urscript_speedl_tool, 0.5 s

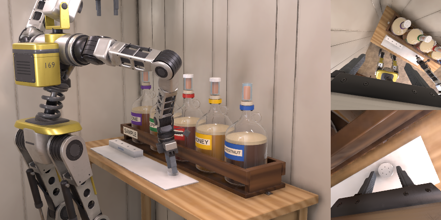R 20 554 1703, 17 99 5, 27 0 -96, 58. L -280 -82 2163, -1 100 0, 77 0 -64, 110. Base. Camera 589, 0 18 98, 100 1 0

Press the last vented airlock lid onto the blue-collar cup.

speedl(in_tool([0.001, -0.001, 0.020, 0.00, 0.00, 0.00]), a=5) # right
rq_move(121) # right
speedl(in_tool([0.000, 0.000, 0.000, 0.00, 0.00, 0.00]), a=5) # left
rq_move(0) # left
set_base([0.000, 0.000, 0.000])
